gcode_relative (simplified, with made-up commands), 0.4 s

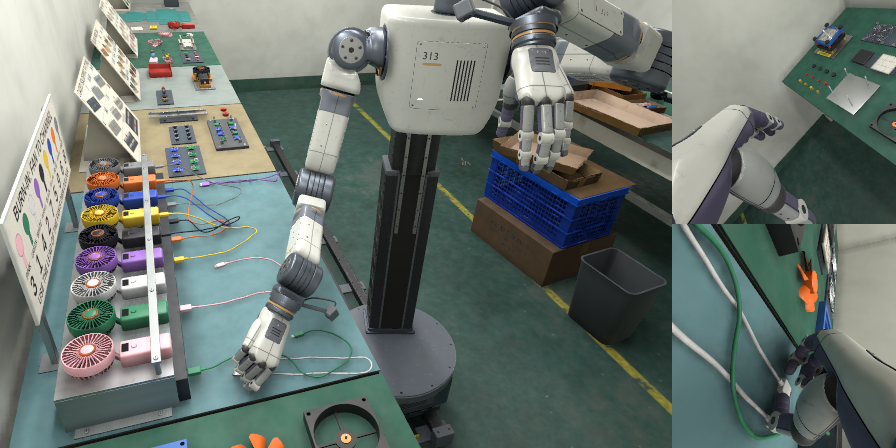R 604 -432 1, 0 -60 -80, 100 1 0, 12, tips 16 28 106, 18 67 108, 6 43 74, -10 40 66, -22 39 60. L 606 -14 498, 0 0 -100, -100 0 0, 96, tips 15 12 123, 21 -106 124, 4 -106 125, -13 -107 122, -28 -104 102. Base. Camera 1285 -321 791, -84 6 -54, 4 100 5

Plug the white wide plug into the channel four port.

T1 G91 G1 X4.3 Y-2.5 Z2.3 A0.0 B0.0 C0.0 S13.3
T1 M100 (thumb) 0.9 -0.9 -0.1
